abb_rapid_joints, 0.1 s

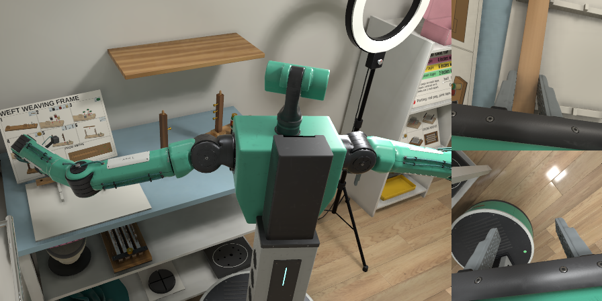R joints 1 81 -24 137 -114 82 -120, 336 -371 7, 0 0 -100, -16 -99 0, 76. L joints -21 76 24 50 109 -96 -112, 347 810 37, 21 -50 -84, -92 -39 0, 27. Torso joints 570. Base. Camera -1032 308 1151, 81 -9 -58, -7 -100 5
T_ROB_R: MoveAbsJ [0.5,80.5,-23.7,137.1,-113.9,81.6,-119.7], vmax, fine, tool0;
T_ROB_R: g_MoveTo 75.9;
T_ROB_L: MoveAbsJ [-21.0,75.8,24.3,50.0,108.6,-95.9,-112.4], vmax, fine, tool0;
T_ROB_L: g_MoveTo 27.1;
Set_torso [570.4];
Set_base [0.0,0.0,0.0];

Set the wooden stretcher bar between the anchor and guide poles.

T_ROB_R: MoveAbsJ [0.4,80.6,-23.8,137.0,-114.0,81.4,-119.7], vmax, fine, tool0;
T_ROB_L: MoveAbsJ [-31.8,73.5,38.9,58.6,106.6,-97.6,-106.4], vmax, fine, tool0;
T_ROB_L: g_MoveTo 0.0;
